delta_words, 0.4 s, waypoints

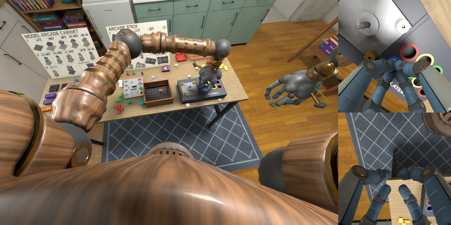R 554 522 307, 0 100 1, -77 0 63, 30, tips 0 -25 178, 25 0 179, 0 25 179, -24 0 178. L 240 642 481, 0 100 0, -21 0 98, 4, tips 0 13 180, 11 0 178, 0 -11 178, -11 0 178. Base. Camera 1521, -1 91 41, 100 1 0

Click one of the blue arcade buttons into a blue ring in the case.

R away 2 tipaway 0 close 1t500500500i500500500m500500500r500500500 L left 1 up 8 tipaway 0 open 2t500500500i502499501m500498501r499500501 B500500500
